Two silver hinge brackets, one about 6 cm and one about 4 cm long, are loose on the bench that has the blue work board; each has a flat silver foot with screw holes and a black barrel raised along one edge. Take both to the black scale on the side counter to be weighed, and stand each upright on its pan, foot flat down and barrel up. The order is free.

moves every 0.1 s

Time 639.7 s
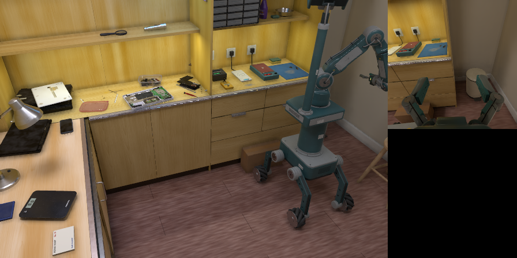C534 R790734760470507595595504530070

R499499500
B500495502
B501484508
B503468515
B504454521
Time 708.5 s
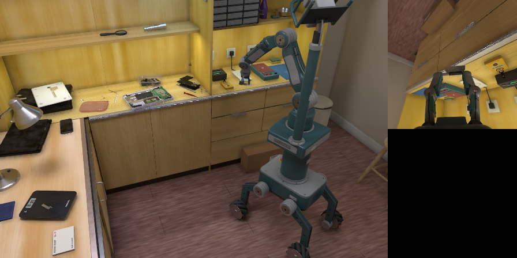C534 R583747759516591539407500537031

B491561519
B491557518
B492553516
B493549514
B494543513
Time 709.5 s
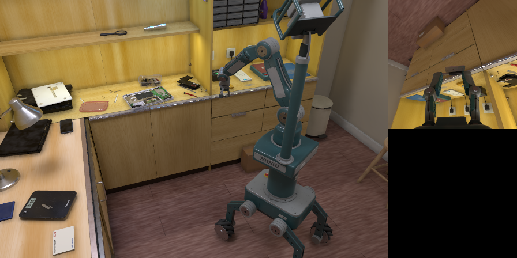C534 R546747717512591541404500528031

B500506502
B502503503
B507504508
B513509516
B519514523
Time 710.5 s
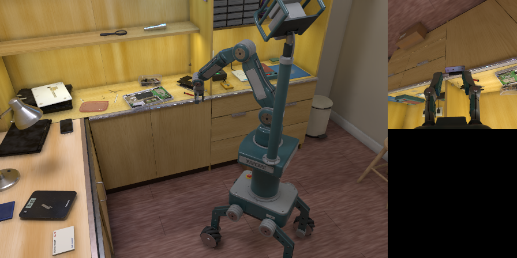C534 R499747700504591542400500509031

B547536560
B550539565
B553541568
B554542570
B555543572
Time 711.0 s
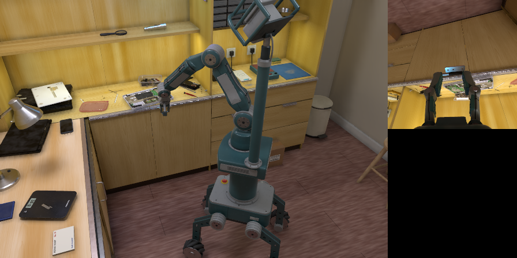C534 R446747665493591542401500483031

B556544574
B556545574
B556544573
B554543570
B553541569
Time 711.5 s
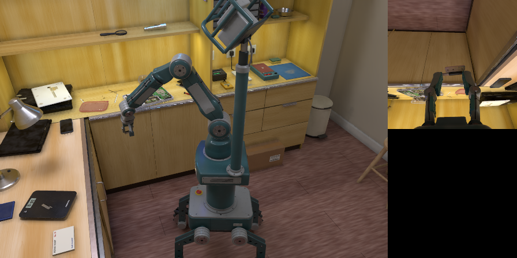C534 R399747613482591538410500457031

B550539566
B547537562
B544534557
B541531553
B537527547
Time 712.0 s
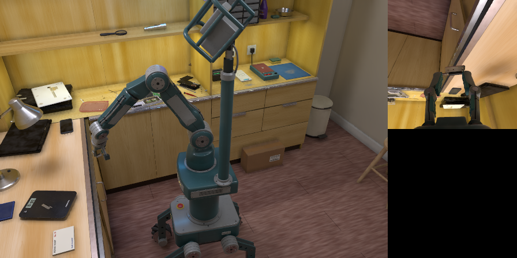C534 R374747563474591534422500438031

B531523540
B526519533
B521515526
B516511519
B509507512
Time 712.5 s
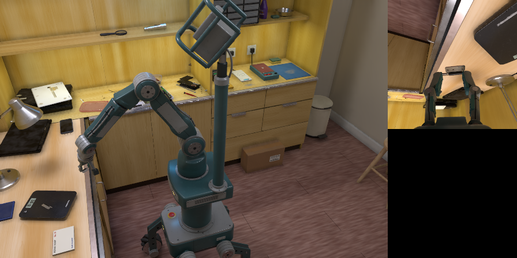C534 R366747538471591531428500430031

hold
hold
hold
hold
R501499500
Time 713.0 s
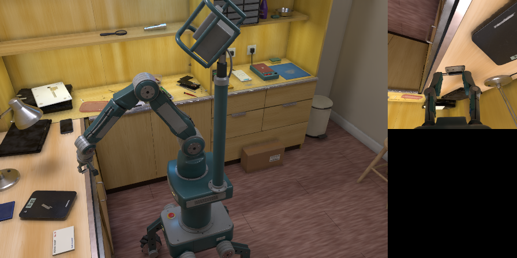C534 R366747537470591530429500430031

hold
hold
hold
R491504497499500499500
R480511492497500499500
R470517489495500498500
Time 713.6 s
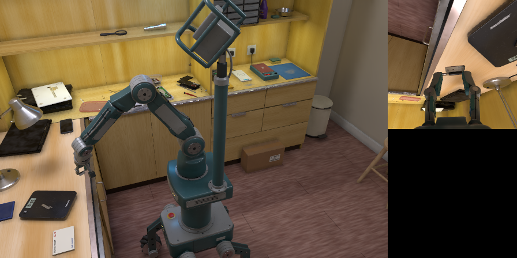C534 R361750535472592529429500430031

R465518487495500498500
R462521485495500498500
R463523485494500498500
R465524486494500498500
R468524488495500499500
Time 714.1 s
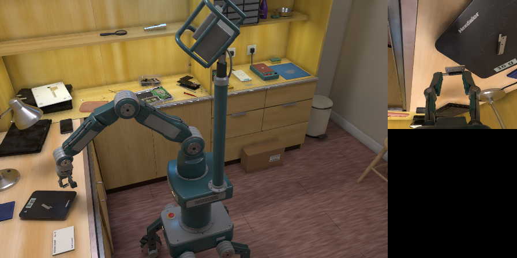C534 R342762527477595520428497431031

R473524490496500499500
R481523493
R489520496
R494516498
R498508500
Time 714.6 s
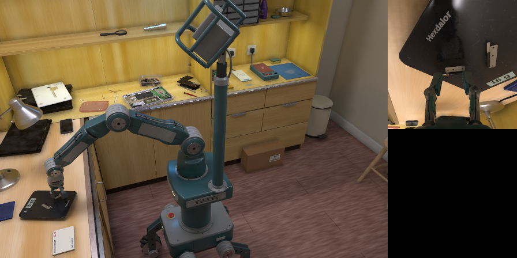C534 R332775524478596516428495431031

hold
hold
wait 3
R501499500
R500502500
R500504501
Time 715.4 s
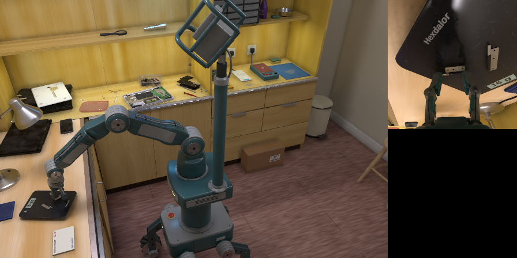C534 R332776524478596516428495431031

R501503501
R501501501
R501501500
R501501500
R501502501
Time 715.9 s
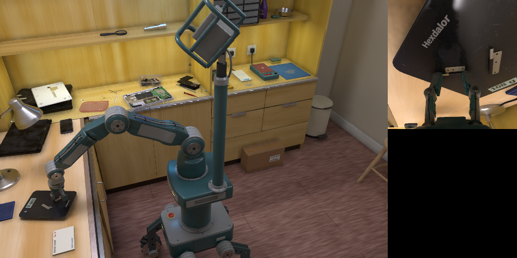C534 R332778524477596516428495431031

R501503501
R501498501
hold
hold
hold
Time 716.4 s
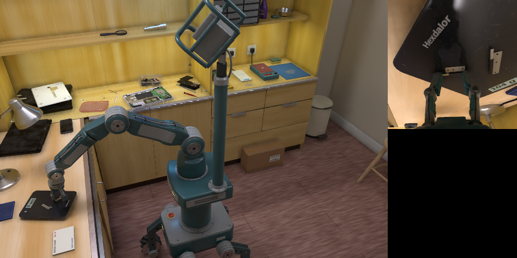C534 R332778524478596516428495431031

hold
hold
R500499501500500501513
hold
hold
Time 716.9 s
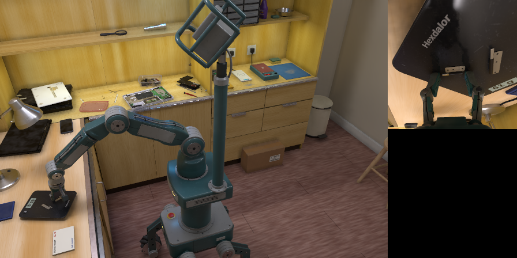C534 R332778524477596517428495431044

R501498500
R501494500
R502485501
R505475502
R510466503500500499500
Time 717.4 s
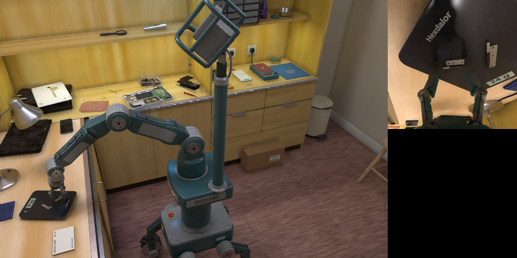C534 R333772524477596516428494431044

R515462504501501498500
R519463504
R521467505502501498500
R521472505
R519477504501500499500
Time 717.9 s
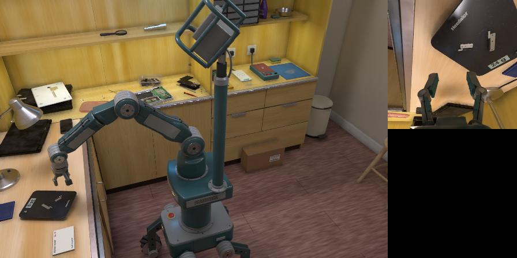C534 R342754526479596519427498432044

R516482504501500499500
R511487503
R505493501
hold
hold
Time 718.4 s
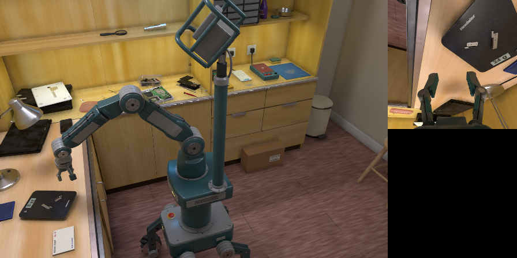C534 R347749527480596520427499432044

hold
hold
hold
hold
hold
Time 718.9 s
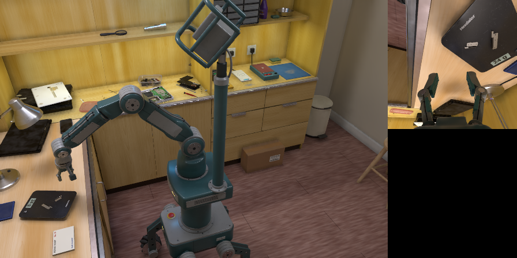C534 R347749527480596520427499432044

hold
hold
hold
hold
hold
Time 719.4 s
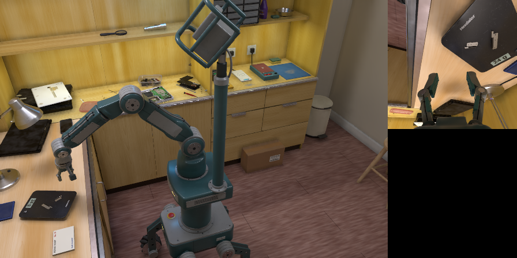C534 R347749527480596520427499432044

done
